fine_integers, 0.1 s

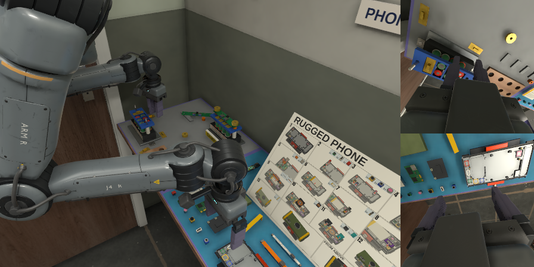R 240 -330 926, 0 0 -100, 0 -100 0, 94. L 319 257 904, 0 0 -100, 34 -94 0, 30. Base. Camera 0 -640 1497, 40 69 -60, 86 -51 -2
23961,-32993,92554,31414,1,0,9400,31884,25687,90357,-30945,-5350,-10,3023,0,0,0

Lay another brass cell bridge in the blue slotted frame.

23997,-33008,92543,31416,1,2,9400,32975,25179,88995,-31270,-2908,-11,3023,6,-1,-3
